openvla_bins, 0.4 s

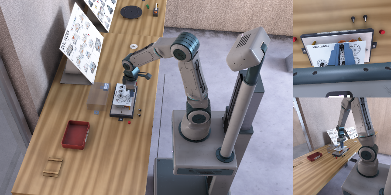R -77 -22 1868, -1 66 75, -10 75 -66, 9. Base. Camera 1489, 2 -66 -75

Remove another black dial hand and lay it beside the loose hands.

159 166 165 128 128 128 0 128 128 128
